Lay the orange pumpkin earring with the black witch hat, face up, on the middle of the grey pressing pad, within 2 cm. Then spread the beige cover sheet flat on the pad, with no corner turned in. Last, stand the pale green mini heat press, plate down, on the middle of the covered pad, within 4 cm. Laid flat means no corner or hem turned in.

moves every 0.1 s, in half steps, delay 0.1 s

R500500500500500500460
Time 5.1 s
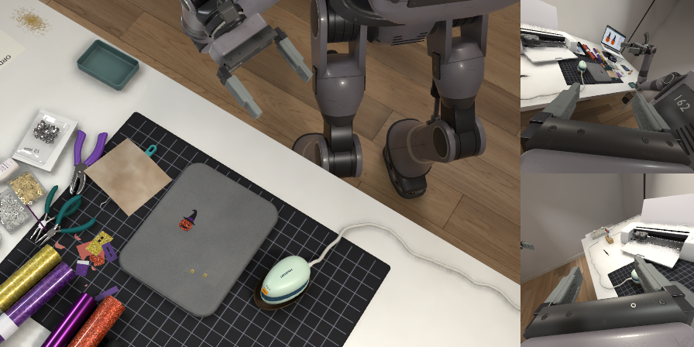C562 R523768431563529428424510436094e491817503 L643772447406521474468469590094e717811508

R491516495502502501460
R476540483504504501460
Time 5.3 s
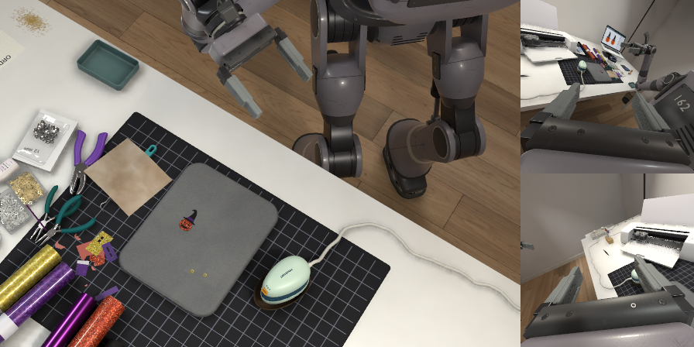C562 R523768431563529428424510436094e491817503 L643772447406521474468469590094e717811508

R465554478509512503500
R467552480516520508500
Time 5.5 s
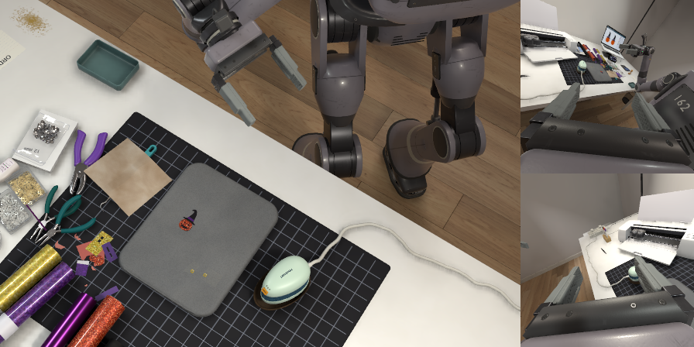C562 R519773429562530428422511438086e492818504 L643772447406521474468469590094e717811508

R470548483522528510460
R469548485524530510460
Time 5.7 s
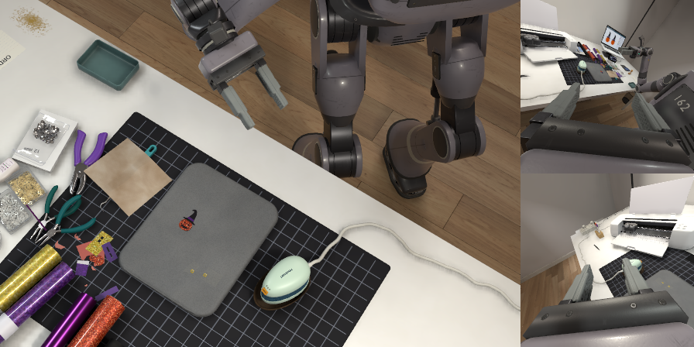C562 R516778427555537425417512446054e493819506 L643772447406521474468469590094e717811508

R467548485524530510460
R468548487524530510470
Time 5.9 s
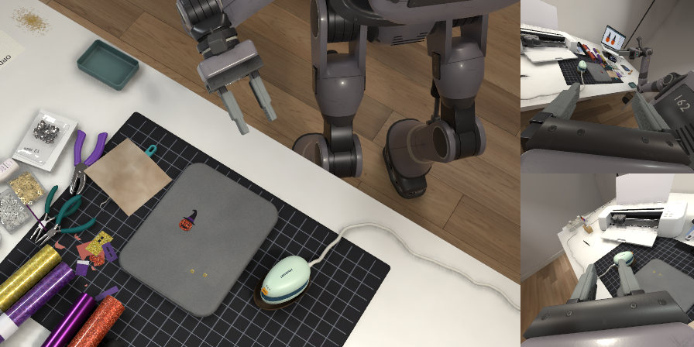C562 R513783425545546423411513456024e491818508 L643772447406521474468469590094e717811508

R470548488524530510500
R470548490524530510500
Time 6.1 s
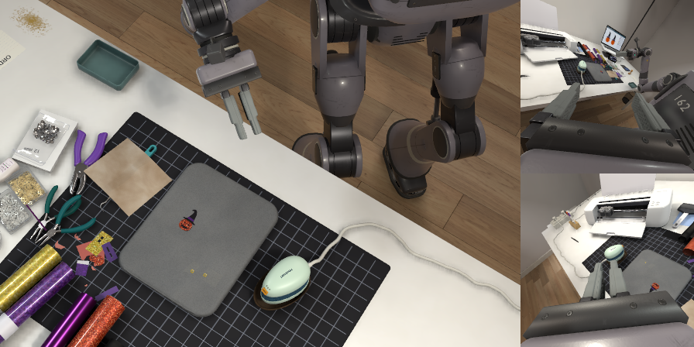C562 R510788424535554423406514467014e490817510 L643772447406521474468469590094e717811508

R470548490524528510500
R469548492525528508500
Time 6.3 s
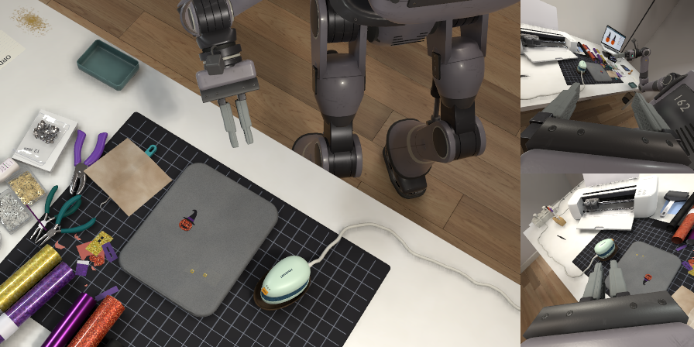C562 R506794423524562425403512479011e488815511 L643772447406521474468469590094e717811508

R469546492524530510500
R468548494524530510500
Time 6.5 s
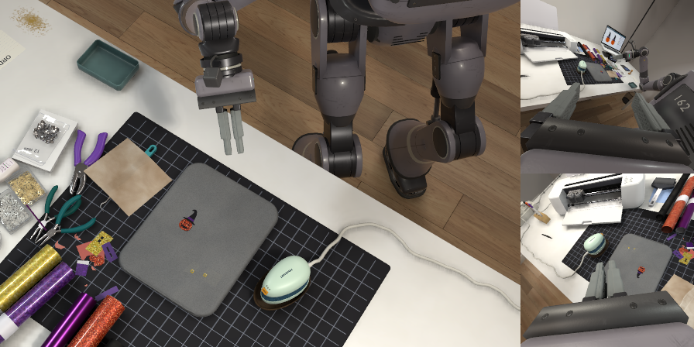C562 R503799422515569429401511490009e487813511 L643772447406521474468469590094e717811508

R470548494524530510500
R472548495524530510500
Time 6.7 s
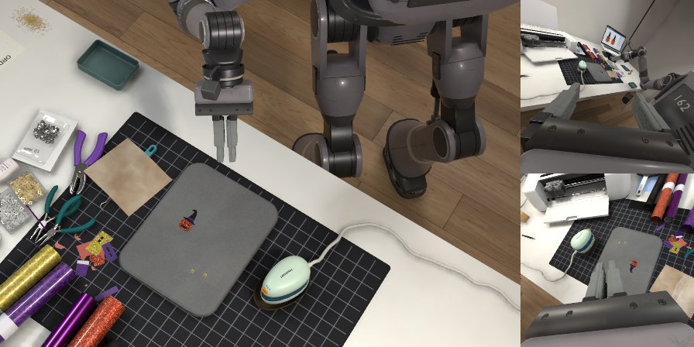C562 R500804421504575434400507502009e485810510 L643772447406521474468469590094e717811508

R472548497524528510500
R472548497525528508500
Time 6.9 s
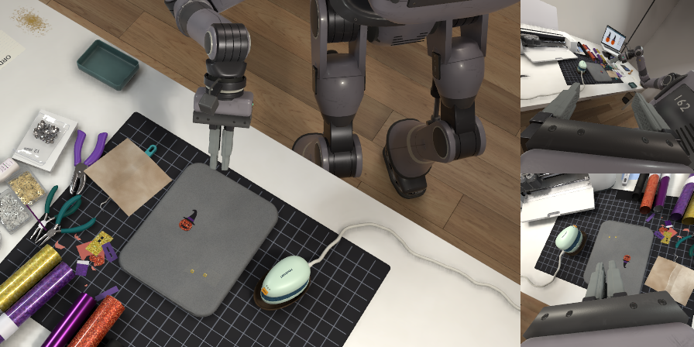C562 R497809420495581441401503513009e483808509 L643772447406521474468469590094e717811508

R473548499525530508500
R475546500522530510500
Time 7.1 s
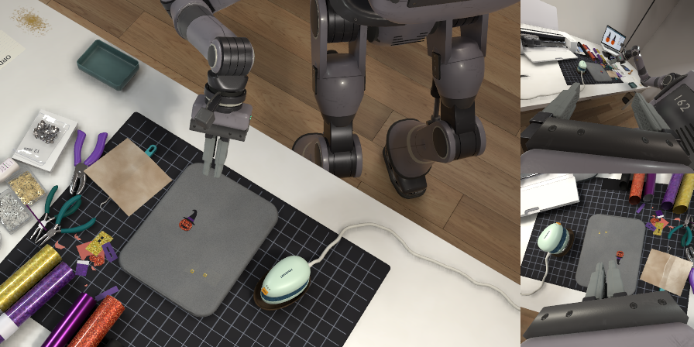C562 R494814420486585450403498523009e481804507 L643772447406521474468469590094e717811508

R475546500522528510500
R475546500524528510500e480450470
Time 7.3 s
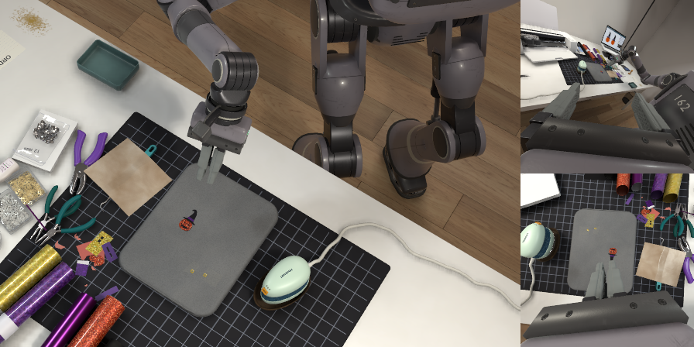C562 R491819420478588459406492534009e480801504 L643772447406521474468469590094e717811508

R477544501520522509500e480448477
R478540501513516504500e490468486
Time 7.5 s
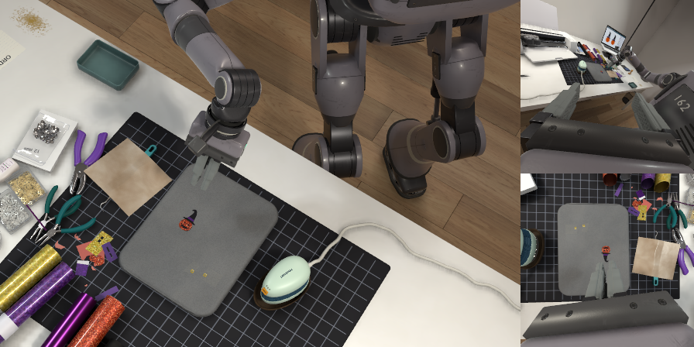C562 R489824420471591469410486542009e478797501 L643772447406521474468469590094e717811508

R487530500506508502500e499494496
R494516500
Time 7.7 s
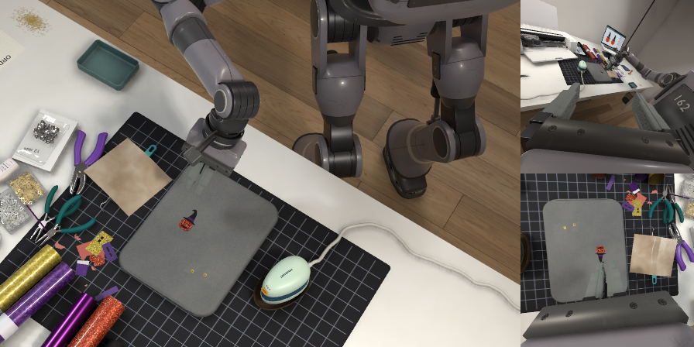C562 R486828420469591474413483546009e477793499 L643772447406521474468469590094e717811508

hold
hold
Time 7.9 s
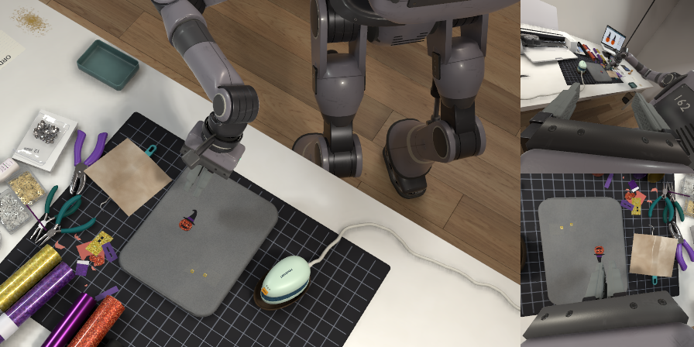C562 R486829420468591474413482546009e477793499 L643772447406521474468469590094e717811508

R499504496
R486522478
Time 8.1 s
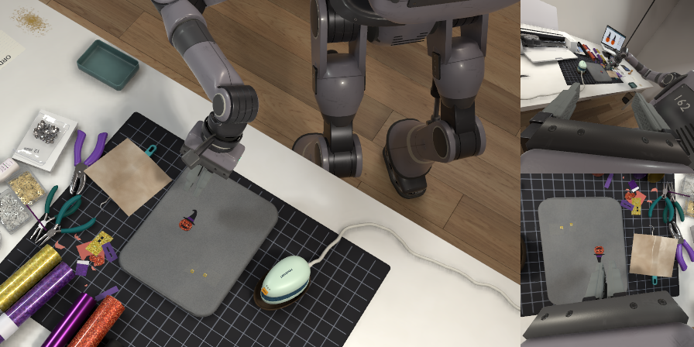C562 R486829420468591474413482546009e477793499 L643772447406521474468469590094e717811508

R474542459
R468558451
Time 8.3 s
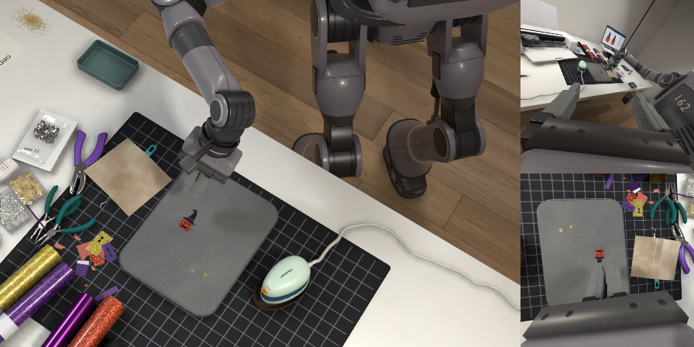C562 R484832417468591474413482546009e477793499 L643772447406521474468469590094e717811508

R472564457498502499500
R484560473
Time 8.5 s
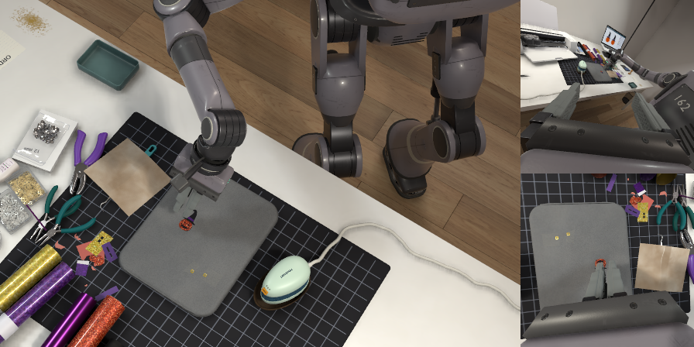C562 R481838412468591475413483546009e479795496 L643772447406521474468469590094e717811508

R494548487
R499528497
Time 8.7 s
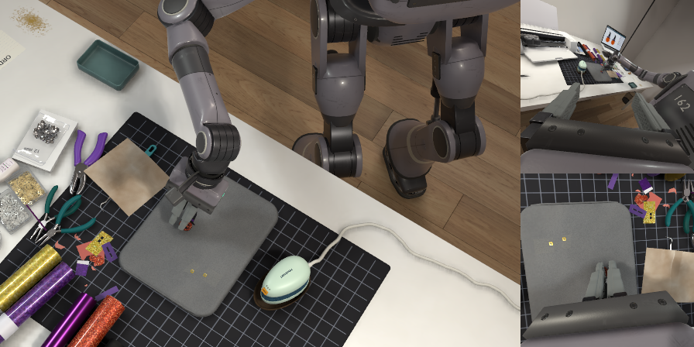C562 R479844409468591475413483547009e481798494 L643772447406521474468469590094e717811508

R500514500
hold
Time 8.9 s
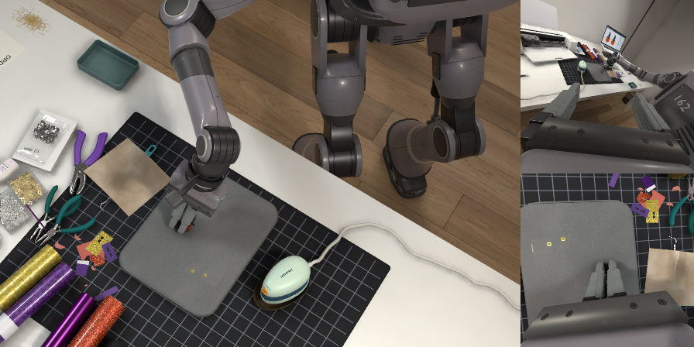C562 R479845409468591474413483547009e481799494 L643772448406521474468469590094e717811508

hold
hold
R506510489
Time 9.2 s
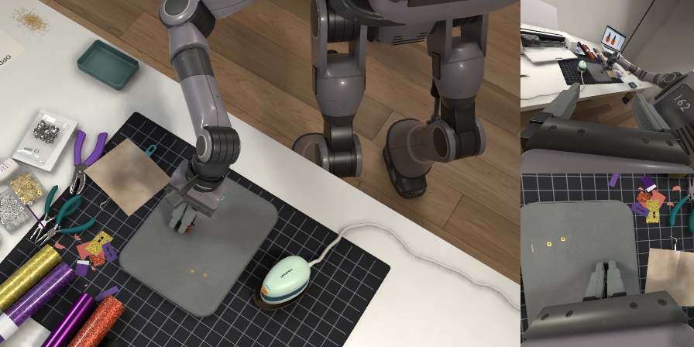C562 R479846409468591474413483547009e481799494 L643772448406521474468469590094e717811509

R514510477
R522512467
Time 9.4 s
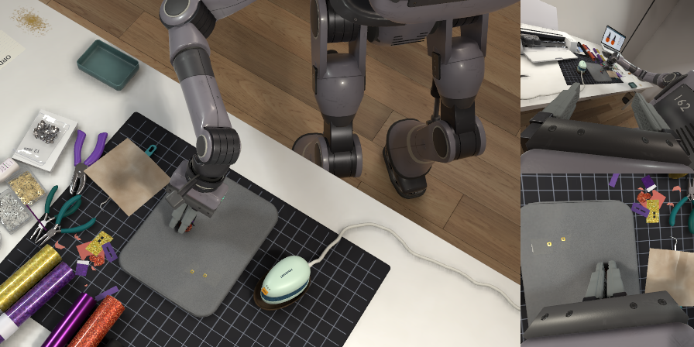C562 R480846409468591474413483547008e482799493 L643772448406521474468469590094e717811509

R523512468
R522512472
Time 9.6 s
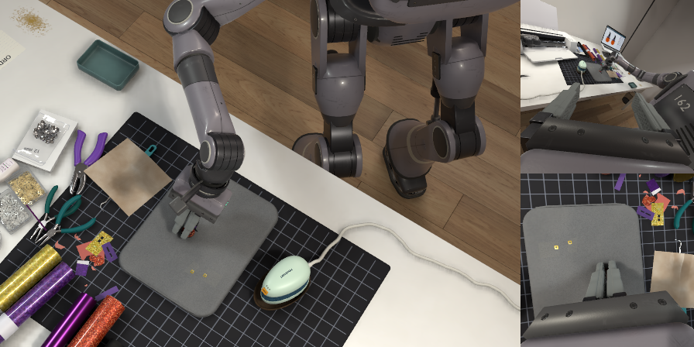C562 R481846405468591474414483547008e484801490 L643772448406521474468469590094e717811508

R516508478
R510496489
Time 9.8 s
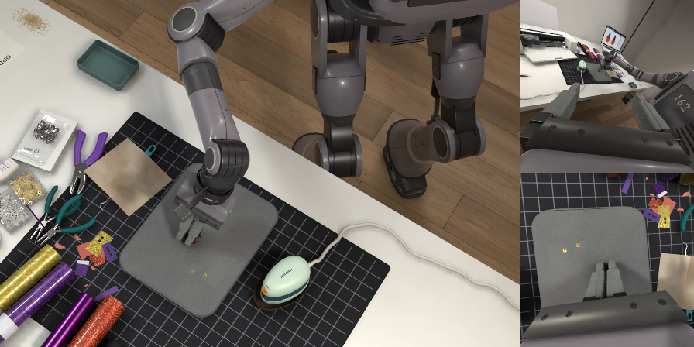C562 R483846403468591474414483547008e486802487 L643772448406521474468469590094e717811508

R504484495
R501480498
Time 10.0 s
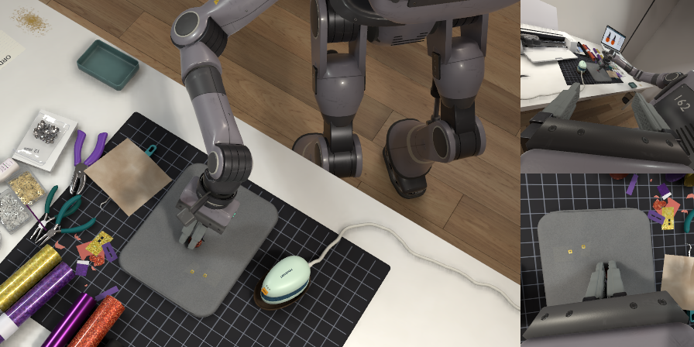C562 R484845401468591474413483547009e487803486 L643772447406521474468469590094e717811508

R500482500
hold
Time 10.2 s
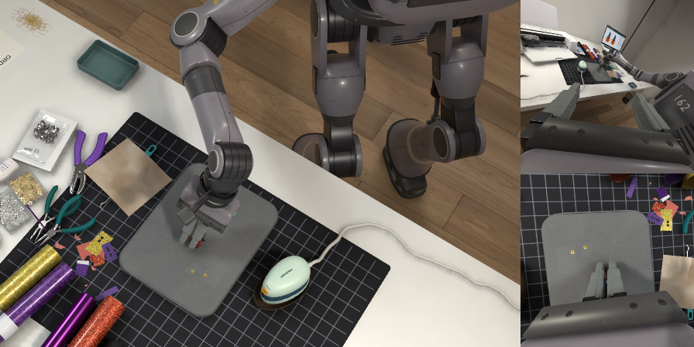C562 R485843401468591474413483547009e487802485 L643772447406521474468469590094e717811508

hold
hold
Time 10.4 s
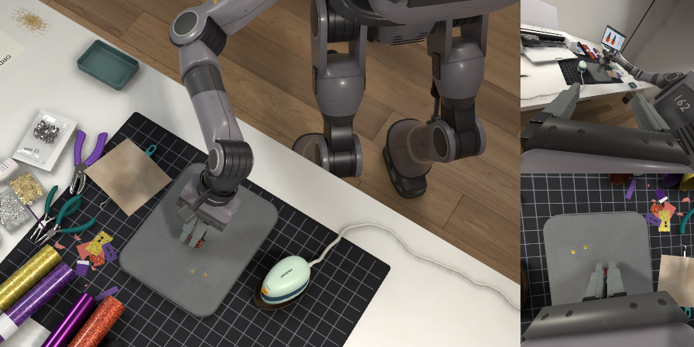C562 R485842401468591474413483547009e486802485 L643772447406521474468469590094e717811508

R487480513500502500540
R474466527499504497540
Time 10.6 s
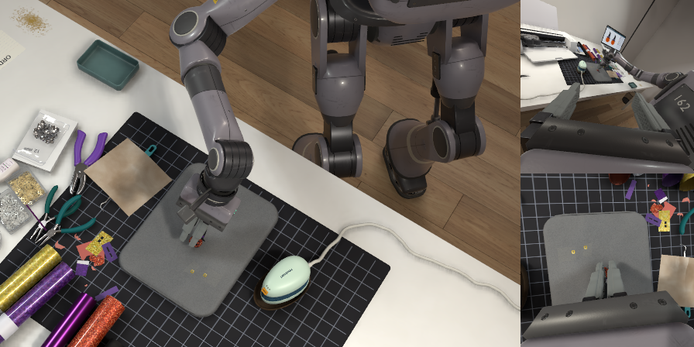C562 R485842401468591474413483547009e486802485 L643772447406521474468469590094e717811508

R454472548496512494540e464474551
R440490564493518489540e461476571
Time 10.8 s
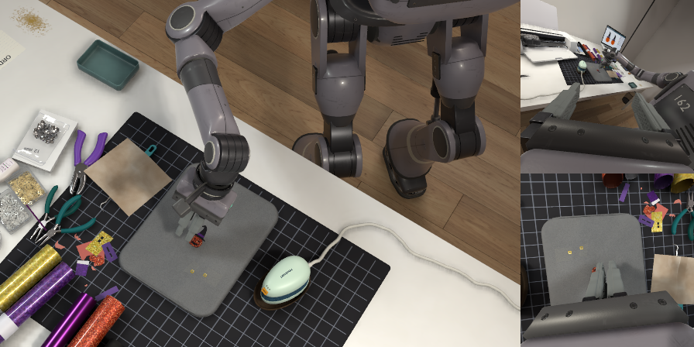C562 R482839404469591474414484548020e484799488 L643772447406521474468469590094e717811508

R431498572493522489540e468486582
R431500572493522489540e482502578
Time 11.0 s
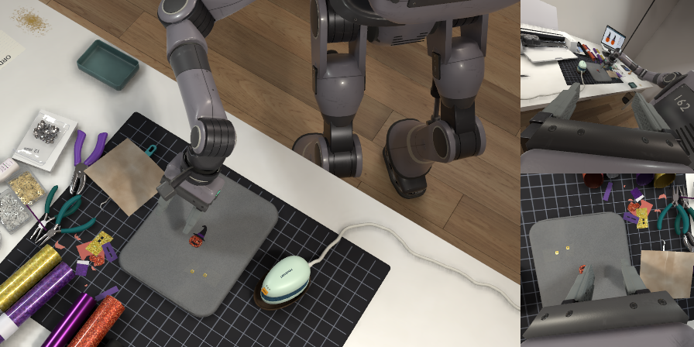C562 R476837410470592474417488554049e480797495 L643772447406521474468469590094e717811508

R431502572493524489514e498524575
R429504573493522489500
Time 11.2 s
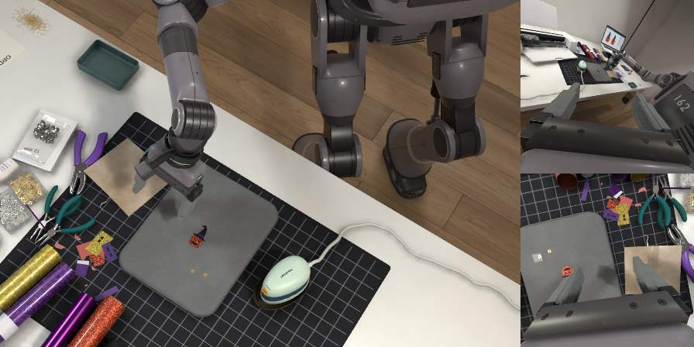C562 R469837417472592473421493560089e477797503 L643772447406521474468469590094e717811508

R431512574496518492500
R438524566497510497500
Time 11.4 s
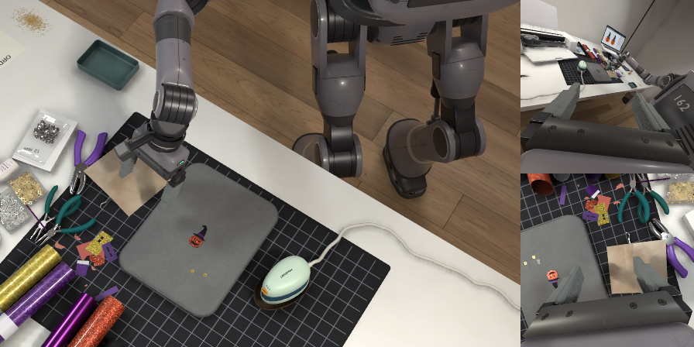C562 R462837425474593473425499567090e478800511 L643772447406521474468469590094e717811508

R457542545
R477554526
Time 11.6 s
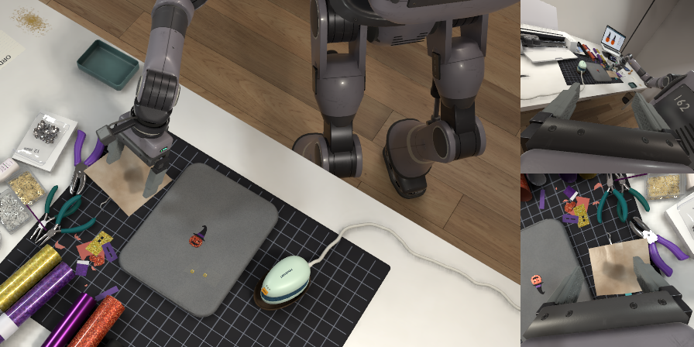C562 R455839431474593472428501569090e479803517 L643772447406521474468469590094e717811508

R490548509
R499536504
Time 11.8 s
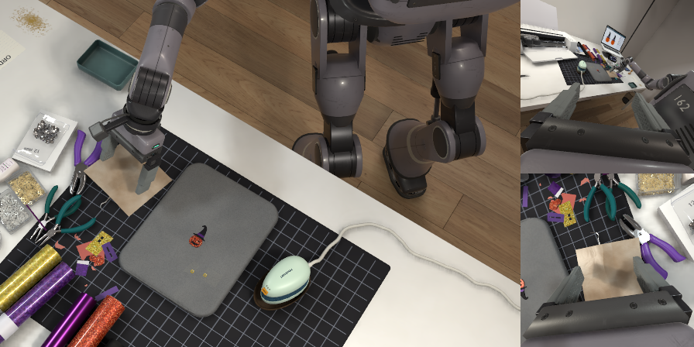C562 R452845434474592472428501570090e481805520 L643772447406521474468469590094e717811508

R500520500
R500510500
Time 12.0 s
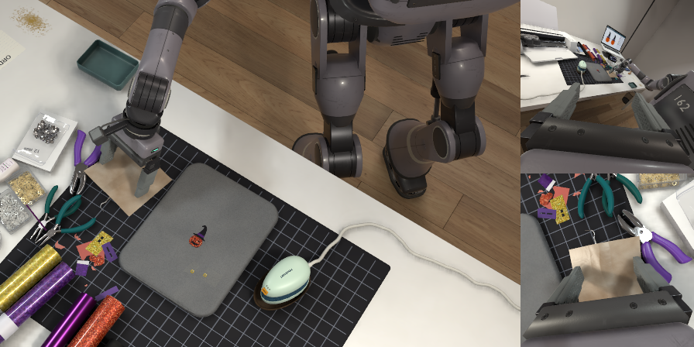C562 R452849435474592472428501570090e481806520 L643772447406521474468469590094e717811508

hold
hold
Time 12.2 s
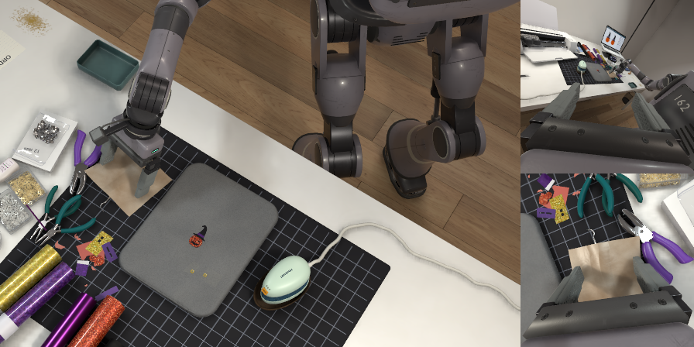C562 R452849435474592472428501570089e482806520 L643772448406521474468469590094e717811508

R502510501503502499490
R502508501503502499490
R500508500502500501490
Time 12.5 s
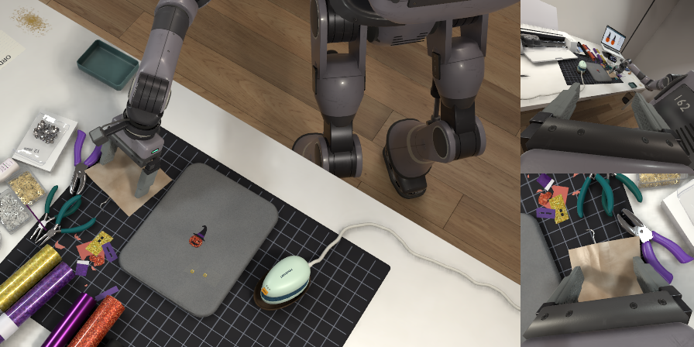C562 R452849435474592472429501570089e482806520 L643772447406521474468469590094e717811508

hold
hold
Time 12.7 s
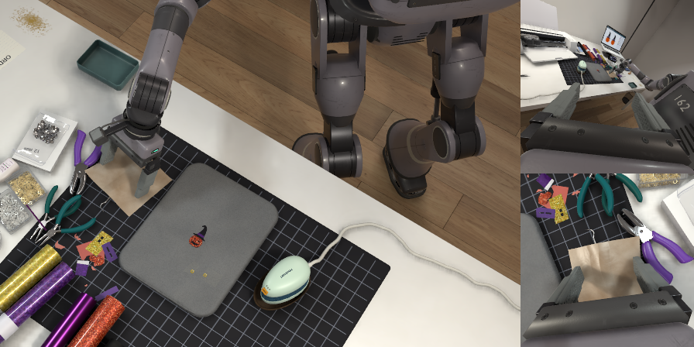C562 R452849435474592472428501570081e481806520 L643772447406521474468469590094e717811508

R499508502502500501490
R499508502502500501490
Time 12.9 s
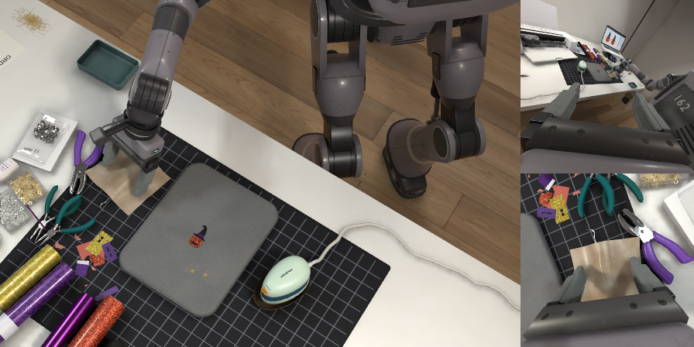C562 R452849435474592472428501570071e481806520 L643772447406521474468469590094e717811508

R499508502503500499495
hold
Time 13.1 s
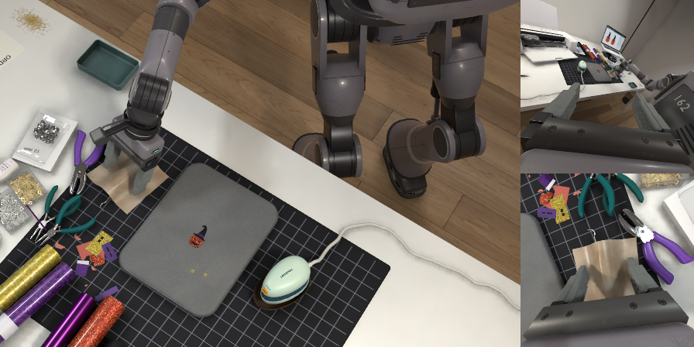C562 R452849434474592472428501570066e481806520 L643772447406521474468469590094e717811508

hold
hold
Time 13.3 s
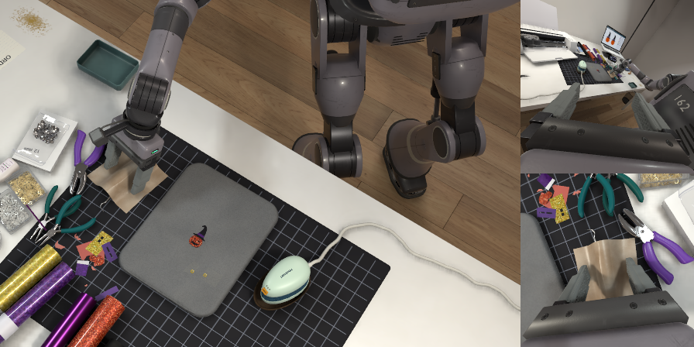C562 R452849435474593472428501570066e481806520 L643772447406521474468469590094e717811508

R499500502502502501490
R499494502502502501490
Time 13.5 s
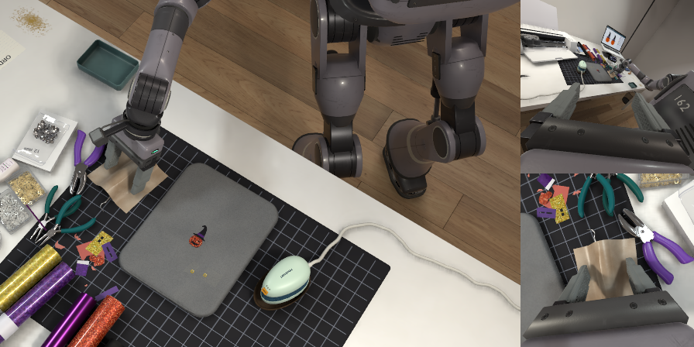C562 R452849435474593472428501570056e481806520 L643772447406521474468469590094e717811508

R500490500500500500490
R500490500500500500490
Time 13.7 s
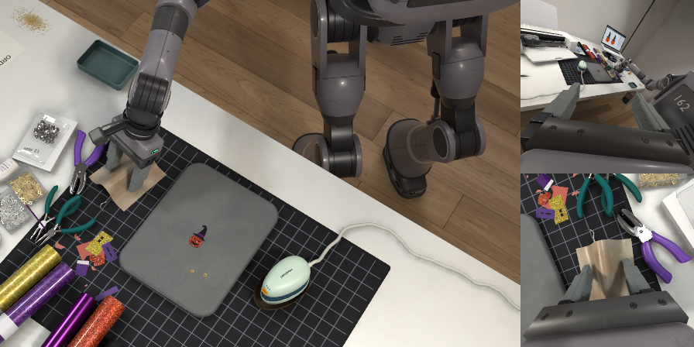C562 R452848435474593473429500570056e481806520 L643772447406521474468469590094e717811508

R500494500500500500490
R500494500
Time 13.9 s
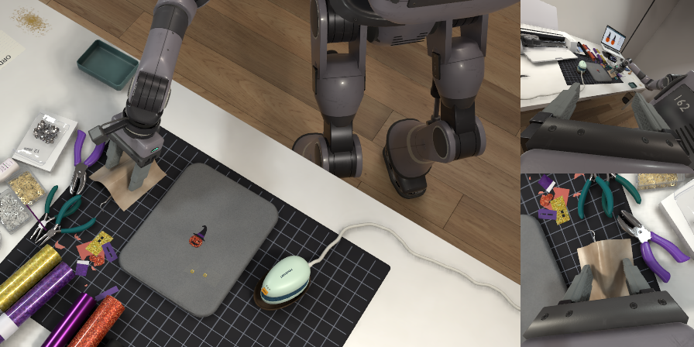C562 R452847435474593473429500570056e481806520 L643772447406521474468469590094e717811508

R500492500
R500488500500500500493
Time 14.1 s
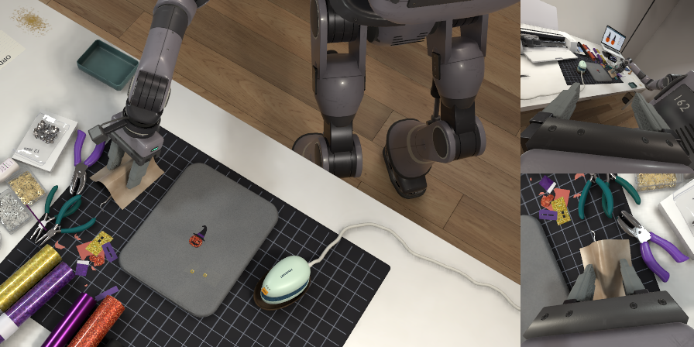C562 R452846435474593473429501570046e481806520 L643772447406521474468469590094e717811508

R500474500
R501460498
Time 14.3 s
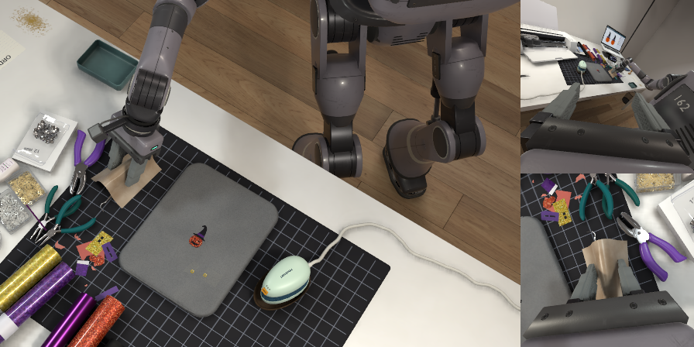C562 R452845435474593473429501570039e481805520 L643772447406521474468469590094e717811508

R506448494
R512446489
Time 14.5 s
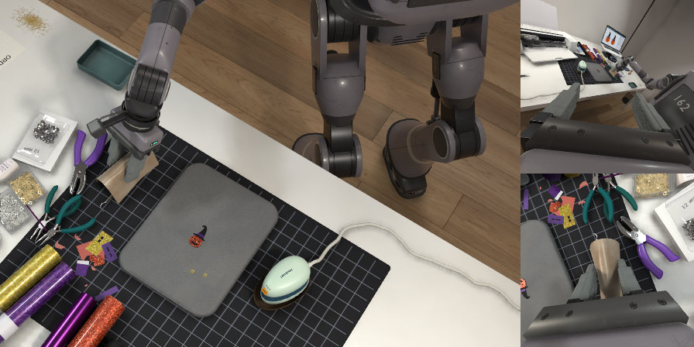C562 R452840435474593473429501570039e480804519 L643772447406521474468469590094e717811508

R518456483
R519474481500500500503
